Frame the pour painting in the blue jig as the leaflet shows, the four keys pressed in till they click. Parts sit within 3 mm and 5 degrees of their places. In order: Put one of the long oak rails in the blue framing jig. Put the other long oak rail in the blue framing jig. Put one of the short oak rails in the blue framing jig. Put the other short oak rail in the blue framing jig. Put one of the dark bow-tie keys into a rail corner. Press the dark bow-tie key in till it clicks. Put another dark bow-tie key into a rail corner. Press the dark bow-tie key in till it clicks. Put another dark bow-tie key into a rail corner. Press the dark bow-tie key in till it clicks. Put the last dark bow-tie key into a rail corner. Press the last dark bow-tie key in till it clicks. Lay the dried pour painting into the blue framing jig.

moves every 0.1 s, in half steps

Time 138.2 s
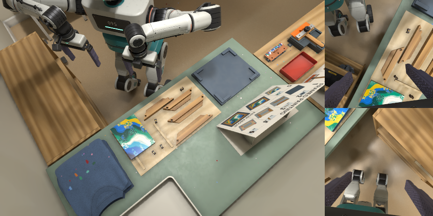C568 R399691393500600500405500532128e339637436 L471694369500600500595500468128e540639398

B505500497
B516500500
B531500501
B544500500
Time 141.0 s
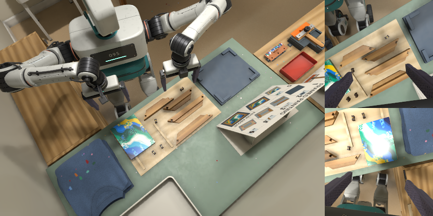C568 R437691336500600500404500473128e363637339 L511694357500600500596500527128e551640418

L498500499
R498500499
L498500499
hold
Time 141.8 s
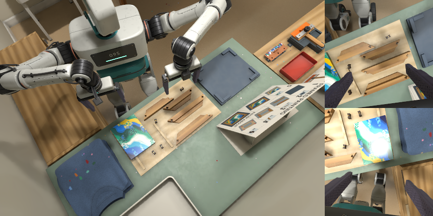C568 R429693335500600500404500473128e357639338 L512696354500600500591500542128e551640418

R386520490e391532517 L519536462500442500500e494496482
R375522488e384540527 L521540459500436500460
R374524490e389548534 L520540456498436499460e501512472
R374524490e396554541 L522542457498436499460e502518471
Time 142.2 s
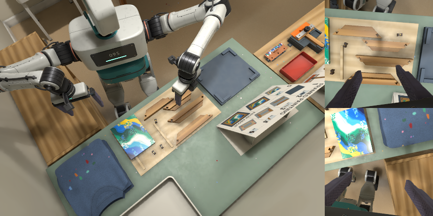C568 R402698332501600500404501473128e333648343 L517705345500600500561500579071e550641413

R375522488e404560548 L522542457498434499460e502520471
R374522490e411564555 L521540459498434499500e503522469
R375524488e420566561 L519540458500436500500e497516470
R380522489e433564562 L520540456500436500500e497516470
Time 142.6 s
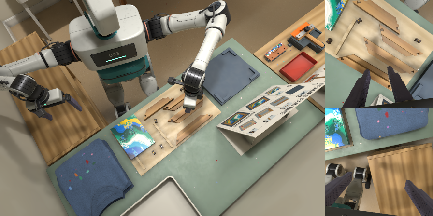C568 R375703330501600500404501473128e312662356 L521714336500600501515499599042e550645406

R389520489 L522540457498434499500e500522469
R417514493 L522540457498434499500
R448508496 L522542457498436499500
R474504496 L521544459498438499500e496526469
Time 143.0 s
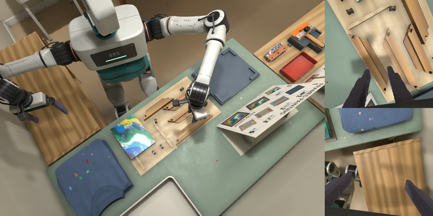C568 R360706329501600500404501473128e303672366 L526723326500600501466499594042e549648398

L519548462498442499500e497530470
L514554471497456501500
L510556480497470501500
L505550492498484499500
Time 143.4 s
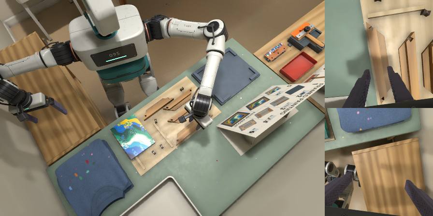C568 R359706328500600500404500473128e303672366 L529735321500600500440500580042e548655393

L502538497
L500520500
hold
L500500500
hold
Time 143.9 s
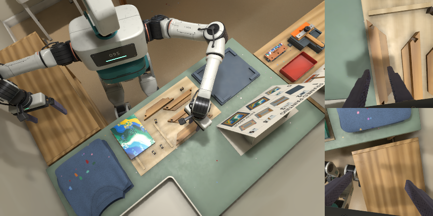C568 R359706328500600500404500473128e303672366 L529739321500600500439500579042e549657392

L500504500
L500522500
L498540499e509530494
R500500500 L498544499
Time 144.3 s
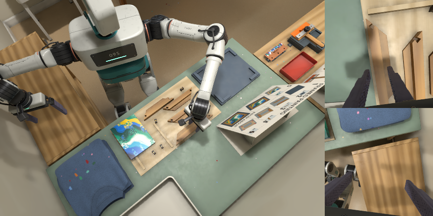C568 R359706328500600500404500473128e303672366 L529743321500600500439500579042e549660391

L500538500
L500526500
L500516500
hold
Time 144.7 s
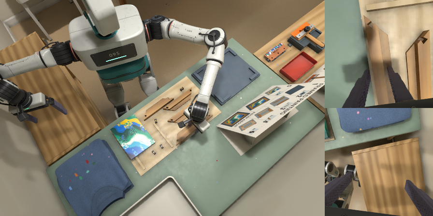C568 R359706328500600500404500473128e303672366 L529750320500600500439500579042e550663390

L500502500
L500500500500500500460
L498500499500500500460
L500500500500500500460
L500500500
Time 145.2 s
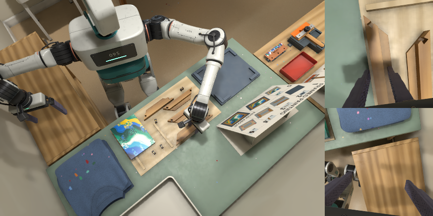C568 R359706328500600500404500473128e303672366 L529750320500600500439501579042e550663390

hold
hold
hold
hold
L500500500500500500474
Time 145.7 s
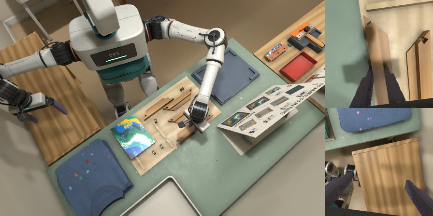C568 R359706328500600500404500473128e303672366 L529750320500600500439501579025e550663390

hold
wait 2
L500476500
L501448503
L509420508
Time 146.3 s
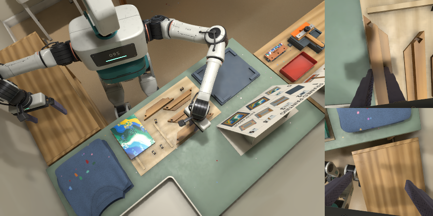C568 R359706328500600500404500473128e303672366 L529743321500600500439501579025e550661391

L521408520
L548434544
L574472567502502501500e538500575
L585496579e541514585
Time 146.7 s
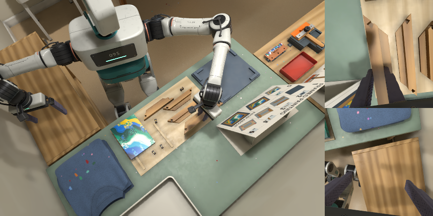C568 R359706328500600500404500473128e303672366 L541731332500600499440500580025e555658404

L585500579
L587500580e535540583
L587500580
L587500580
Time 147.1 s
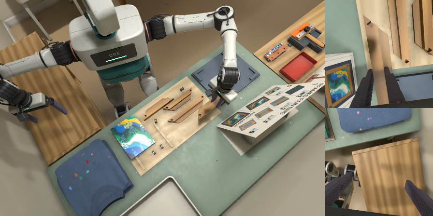C568 R359706328500600500404500473128e303672366 L560731350500600499440500580025e563665423

L586500577
L586500577
L588500578
L587498580501502498500
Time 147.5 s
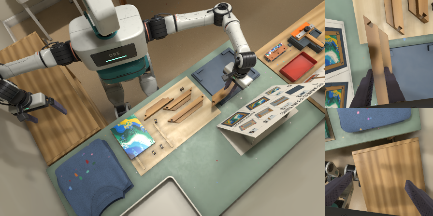C568 R359706328500600500404500473128e303672366 L579731367499600499440500580025e565674439

L585500579
L581500574
L573504564
L547512541
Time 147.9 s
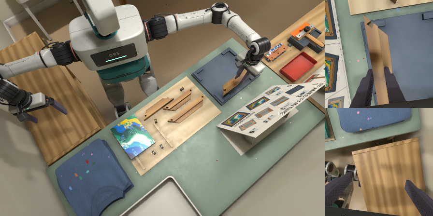C568 R359706328500600500404500473128e303672366 L595732382500600499441500581025e564681448

L523520519
L508514505
hold
hold
hold
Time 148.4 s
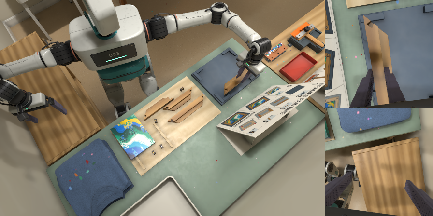C568 R359706328500600500404500473128e303672366 L597735384500600500441500581025e564683450

L501500498
L501512498
L500530500
L500542500
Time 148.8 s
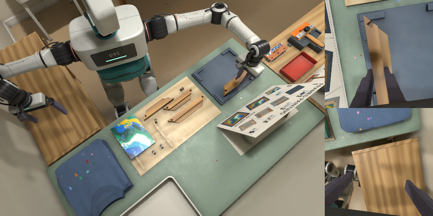C568 R359706328500600500404500473128e303672366 L597739383500600500441500581025e564683450

L500540500
L500532500
L500524500
L500520500
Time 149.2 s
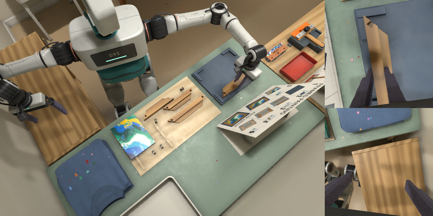C568 R359706328500600500404500473128e303672366 L597746384500600500441500580025e564684451

L498514499
L498508499
hold
hold
L500500500
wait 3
L500500500500500500511
hold
hold
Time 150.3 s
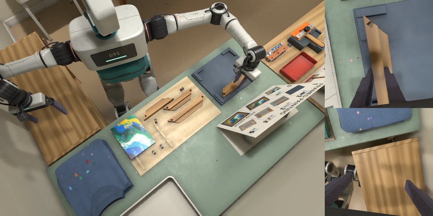C568 R359706328500600500404500473128e303672366 L597747383500600500440500580025e564684451

hold
hold
hold
hold
L500484500
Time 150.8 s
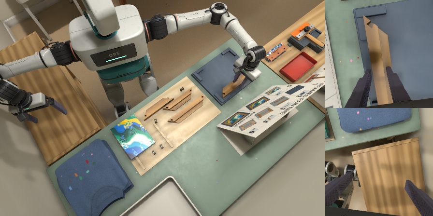C568 R359706328500600500404500473128e303672366 L597747383500600500441500580036e564684451

L498462499500500500506
L477446488
L449440475
L423456464
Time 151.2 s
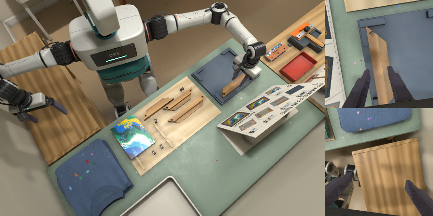C568 R359706328500600500404500473128e303672366 L592737381500600499441501580042e564683450

L405484455
L398500453
L396500451
L396500451
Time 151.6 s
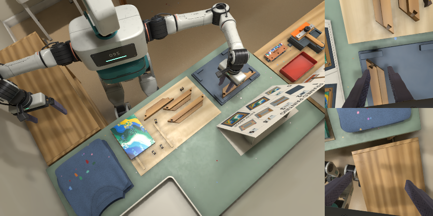C568 R359706328500600500404500473128e303672366 L570735371501600500441501580042e565680445

L396500451e502466452
L397500450
L397500450
L396502451
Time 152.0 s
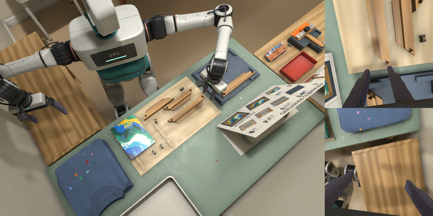C568 R359706328500600500404500473128e303672366 L548735360501600500441501580042e565672433

L396500451
L402502453e485466427
L413506458e479468428
L443516471e485480453
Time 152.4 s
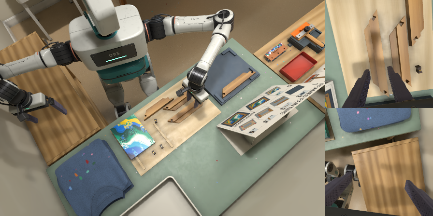C568 R359706328500600500404500473128e303672366 L527735350501600500441500580042e562665416

L472524487e495500478
L493520496e500506496
hold
hold
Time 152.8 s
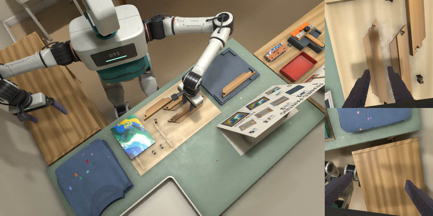C568 R359706328500600500404500473128e303672366 L523739348500600500441500580042e561665413

hold
L500522500
L500544500
L500548500
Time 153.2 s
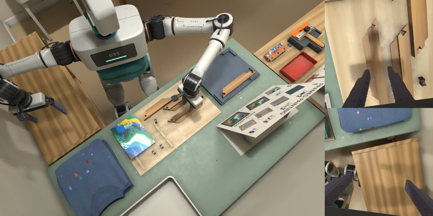C568 R359706328500600500404500473128e303672366 L523744348500600500441500580042e561666412

L500538500
L500526500
L500516500
hold
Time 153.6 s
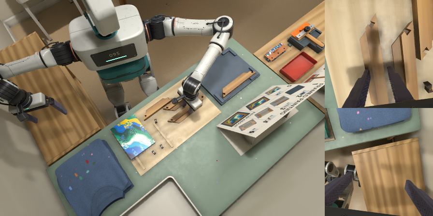C568 R359706328500600500404500473128e303672366 L523750348500600500441500580042e561668411

L500502500
L500500500500500500460
L500500500500500500460
L500500500500500500460
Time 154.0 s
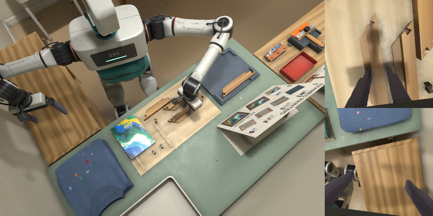C568 R359706328500600500404500473128e303672366 L523750348500600500441500580026e562669412

L500500500500500500464
hold
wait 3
L500472500
L502444501
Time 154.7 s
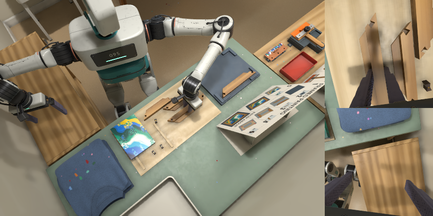C568 R359706328500600500404500473128e303672366 L523746348500600500441500580025e561668412

L509416513
L520406529e506478544
L539436562e515500578
L559476591502500501500
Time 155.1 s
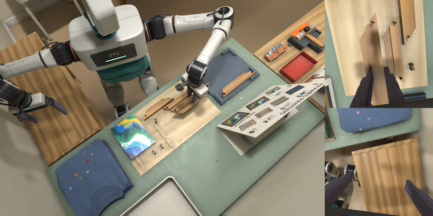C568 R359706328500600500404500473128e303672366 L529731358500600499441501581025e563665422

L567498603
L569502605
L566502605
L568500606
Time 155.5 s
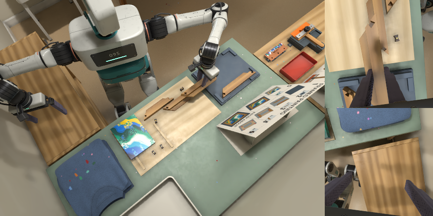C568 R359706328500600500404500473128e303672366 L544731381499600499441500581025e564681449

L568500606
L569502605e461566589
L569502605e454540589
L568500606e448514590
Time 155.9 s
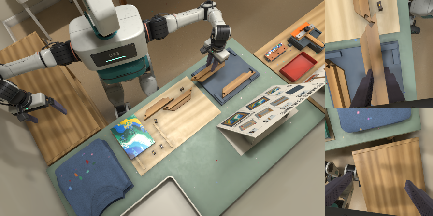C568 R359706328500600500404500473128e303672366 L559731404499600499441500581025e556696470

L566500602e447498580
L560504592e450488568
L542514561e463478548
L521522530e476478530
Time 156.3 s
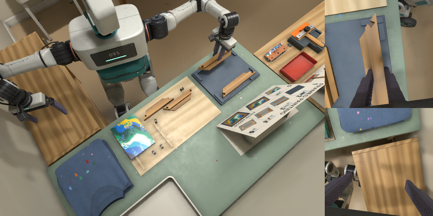C568 R359706328500600500404500473128e303672366 L569733420499600500441500580025e545694485

L508516510e490488513
Le497494505
L500500500
hold
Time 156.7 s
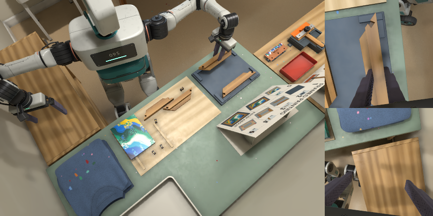C568 R359706328500600500404500473128e303672366 L570735421500600500441500580025e544692487

L500504500
L500522500e493492507
L500540500e490482513
L500544500e490474513
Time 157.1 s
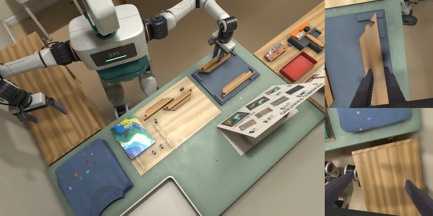C568 R359706328500600500404500473128e303672366 L570741421500600500441499581025e542690488

L500538500e491476511
L500526500e493484507
L500520500e496490507
L500516500e497496505
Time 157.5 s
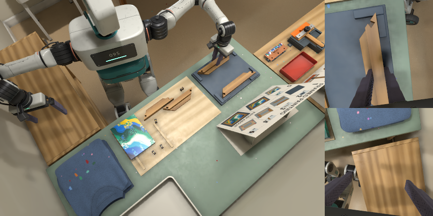C568 R359707328500600500404500473128e303672366 L570747421500600500441500581025e541686490

L500510500e498502503
Le499500502
L500502500
hold
hold
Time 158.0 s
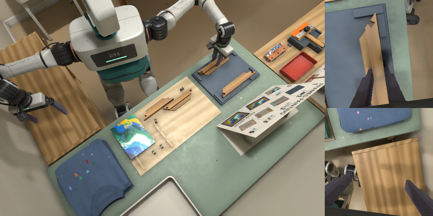C568 R359706328500600500404500473128e304673366 L570748421500600500441500580025e541686490

L500502500500500500511
hold
hold
hold
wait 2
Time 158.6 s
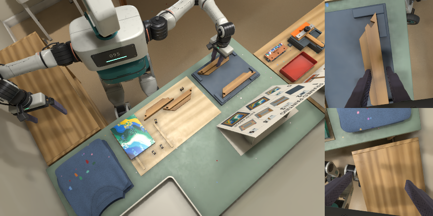C568 R359706328500600500404500473128e304673366 L570748421500600500441500580036e541686490

L500496500
L500476500
L495452497500500500506
L473440479
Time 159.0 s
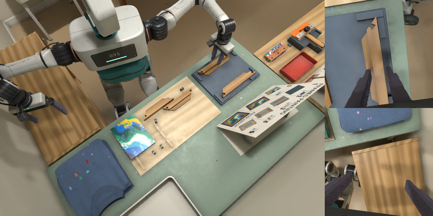C568 R359706328500600500404500473128e304673366 L569741420500600500440500580036e541686490

L447444457
L426466437
L416490424
L418500416
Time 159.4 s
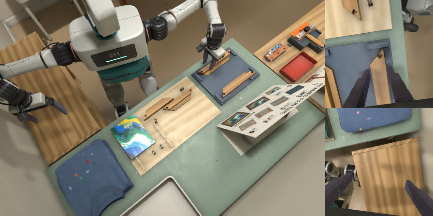C568 R359706328500600500404500473128e304673366 L552735405501600500441500580042e549684481

L422502409
L423500407
L422500409
L416500415e538496375
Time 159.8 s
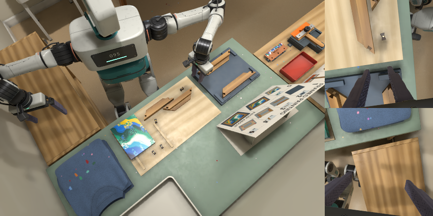C568 R359706328500600500404500473128e304673366 L536735385501600501441500580042e562683457

L409500422e524494371
L401500431e512494371
L399500439e501492371
L395500446
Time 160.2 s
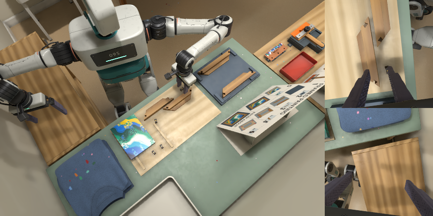C568 R359706328500600500404500473128e303672366 L514735371501600500441500580042e566681427

L391500451
L393500449
L400500442
L409502438
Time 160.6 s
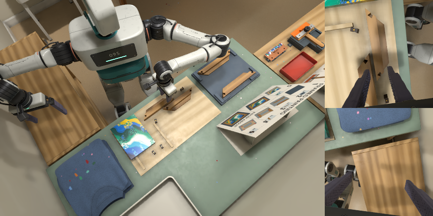C568 R359706328500600500404500473128e303672366 L491735359501600501441500580042e557680397

L421506441e447492415
L449518461e465498450
L478524482e486508482
Re499498502 L494518494e499510497
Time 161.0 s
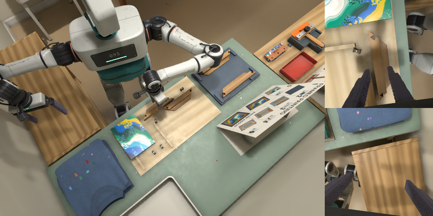C568 R359706328500600500404500473128e304673366 L482739352500600501441500580042e549680384

hold
hold
hold
L502522501
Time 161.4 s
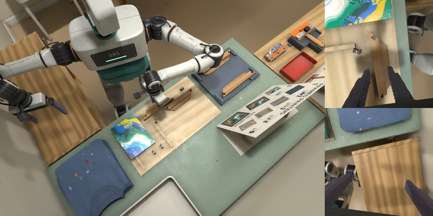C568 R359706328500600500404500473128e303672366 L482739352500600500441500580042e549681384

L502542501
L499548502
L499540502
L500526500
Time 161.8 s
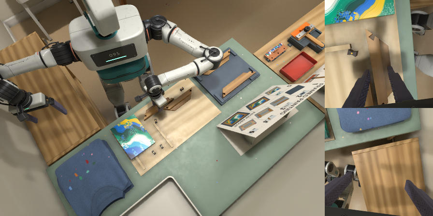C568 R359706328500600500404500473128e303672366 L482749352500600500441500580042e549685385

L500514500
L500506500
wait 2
L500500500500500500460
L500500500500500500460
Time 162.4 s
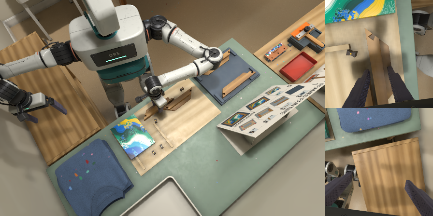C568 R359706328500600500404500473128e303672366 L482750352500600500441500580042e549686385

L500500500500500500460
L500500500500500500464
hold
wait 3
L500474500
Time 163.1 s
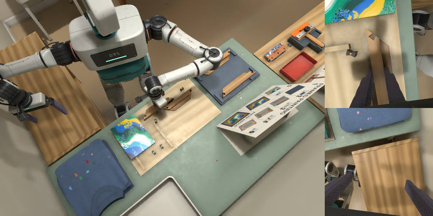C568 R359706328500600500404500473128e303672366 L482750352500600500441500581025e549686385

L502444501
L515416507500496500500
L534408517500488500500
L568438535500476500500
